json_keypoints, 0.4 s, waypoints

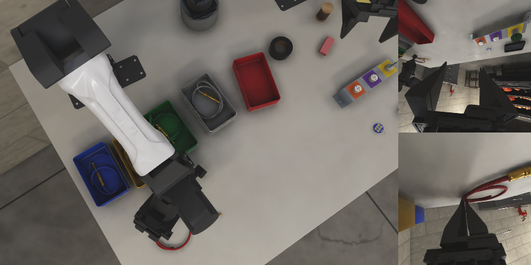R 430 -323 13, 36 -63 -69, 87 49 0, 3. L 289 224 168, 51 -33 -80, 57 82 3, 75. Camera 418 -210 720, -18 8 -98, 46 89 -1
{"right": {"points": [387.4, -247.9, 96.2, 420.0, -328.9, 13.0, 440.3, -317.4, 13.0]}, "left": {"points": [228.8, 263.1, 264.2, 316.7, 262.8, 169.6, 262.3, 185.0, 167.1]}}

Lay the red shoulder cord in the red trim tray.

{"right": {"points": [399.0, -226.3, 113.7, 433.7, -305.3, 29.7, 451.0, -295.4, 29.9]}, "left": {"points": [227.5, 263.6, 263.2, 316.7, 262.8, 169.9, 262.1, 185.1, 166.8]}}
